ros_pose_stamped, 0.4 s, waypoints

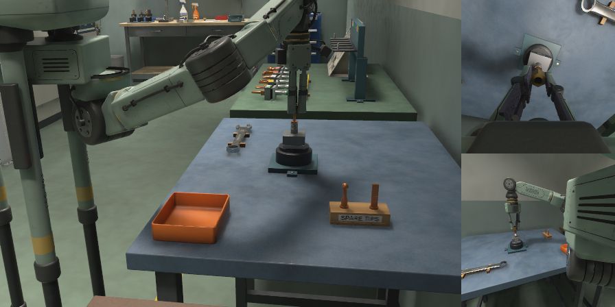R 667 112 1021, 0 0 -100, -16 99 0, 23. Base. Camera 564 -1074 1292, -5 95 -32, 100 4 -2
pose: {position: {x: 0.6672, y: 0.1116, z: 1.0212}, orientation: {x: -0.082, y: 0.997, z: 0.001, w: 0.000}}
gripper: {position: 0.0233}
base: {forward: 0.0000, left: 0.0000, turn_left: 0.000}

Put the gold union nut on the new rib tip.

pose: {position: {x: 0.6732, y: 0.0965, z: 1.0646}, orientation: {x: -0.054, y: 0.999, z: 0.001, w: 0.001}}
gripper: {position: 0.0005}
base: {forward: -0.0001, left: 0.0000, turn_left: 0.000}
